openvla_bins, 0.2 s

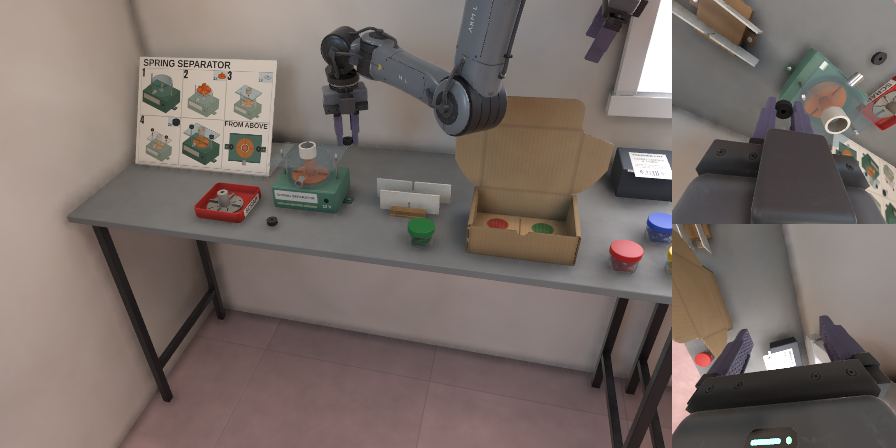R 537 -375 1104, -15 63 76, 33 -69 64, 94. L 26 -197 1221, 7 82 57, -99 13 -6, 24. Base. Camera 697, -7 -82 -57

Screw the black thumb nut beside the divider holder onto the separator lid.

128 128 128 128 128 128 255 117 131 125 122 65 83 38 128 128 128
